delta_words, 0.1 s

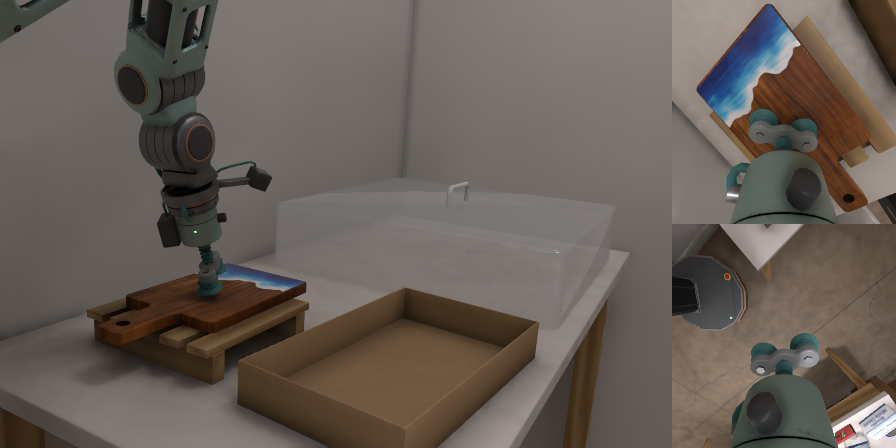R 179 -9 236, 3 99 14, 84 -10 53, 40. L -149 250 774, 18 96 22, 7 22 -97, 0. Camera 327, 1 21 98, 100 -5 0

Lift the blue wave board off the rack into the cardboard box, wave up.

R right 0 L right 2 down 18 away 3 tipnear 2 tipleft 1
